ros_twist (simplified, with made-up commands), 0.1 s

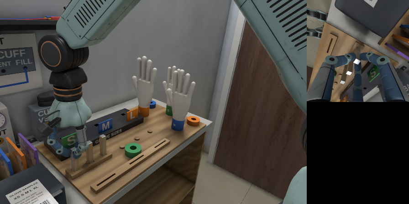R 481 113 81, 1 1 -100, 99 -11 1, 12, tips 0 -14 145, 12 7 145, -12 7 145. Camera 83 372 424, 50 -77 -40, -82 -57 7

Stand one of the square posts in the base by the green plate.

twist: {linear: {x: 0.020, y: -0.008, z: 0.111}, angular: {x: 0.00, y: 0.00, z: 0.00}}
gripper: {position: 0.000}
thumb: {thumb_x: 0.000, thumb_y: 0.000, thumb_z: 0.000}
index: {index_x: 0.000, index_y: 0.000, index_z: 0.000}
middle: {middle_x: 0.000, middle_y: 0.000, middle_z: 0.000}
